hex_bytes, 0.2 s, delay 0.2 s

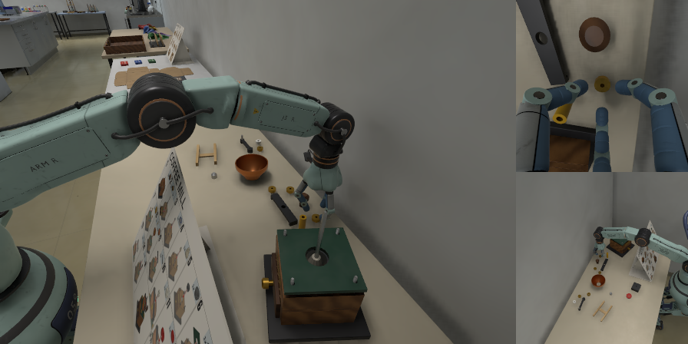R 159 494 530, 0 100 0, 97 0 -23, 40, tips 0 -28 146, 24 14 147, -24 14 147. Base. Camera 1303, 0 57 82, 100 1 0

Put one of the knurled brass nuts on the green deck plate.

80D7FE8A281B80281DB44800800800800800800800800800800800800
